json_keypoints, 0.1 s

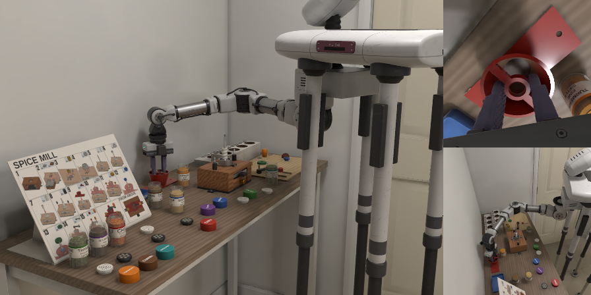R 741 320 57, 0 0 -100, -18 -98 0, 30. Base. Camera -942 1361 620, 76 -61 -23, -63 -78 0
{"arm": {"points": [741.3, 319.9, 176.9, 745.9, 344.7, 56.9, 736.8, 295.9, 56.8]}, "base": [0.0, 0.0, 0.000]}

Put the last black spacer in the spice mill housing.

{"arm": {"points": [741.2, 319.9, 180.9, 743.2, 330.3, 60.9, 739.5, 310.2, 60.8]}}
